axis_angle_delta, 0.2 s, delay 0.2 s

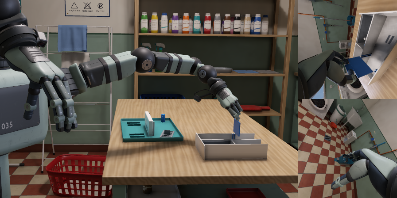R 510 -222 283, 0 0 -100, 100 0 0, 81, tips 13 -10 103, 18 89 104, 3 90 105, -11 90 102. L 550 604 120, 47 36 -80, -60 80 1, 12, tips 14 -22 91, 15 -56 91, 5 -38 54, -9 -33 50. Base. Camera 937 -590 419, -53 83 -19, 84 54 1

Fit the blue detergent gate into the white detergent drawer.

right position: 0.0 0.0 0.0; rotation: 1.00 0.07 0.00 0.1
left position: 0.0 0.0 -0.7; rotation: 0.77 -0.64 -0.01 0.7; gripper: 0.0; thumb: 0.1 -0.3 -0.1; index: 0.1 0.4 -0.1; middle: 0.0 0.0 0.0; ring: 0.0 -0.1 -0.1
base: 0.0 0.0 0.0
